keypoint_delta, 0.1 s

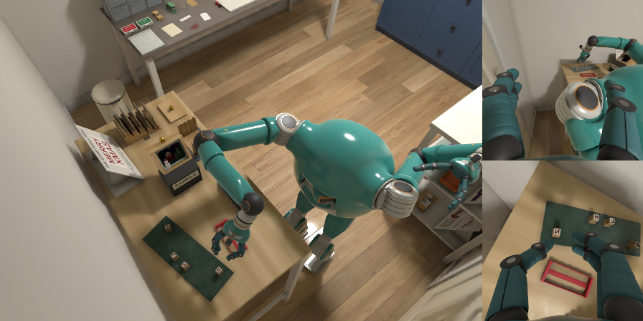R -97 1122 362, -43 82 -38, -85 -23 48, 28, tips 0 -23 145, 12 22 146, -12 22 147. L 572 935 505, -89 9 -45, -45 2 89, 126, tips 0 75 145, 12 -74 147, -12 -74 147. Base. Camera 1245, -3 84 55, 100 3 0

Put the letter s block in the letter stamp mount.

R500500500496499502504501498i500500500m500500500 B500501497
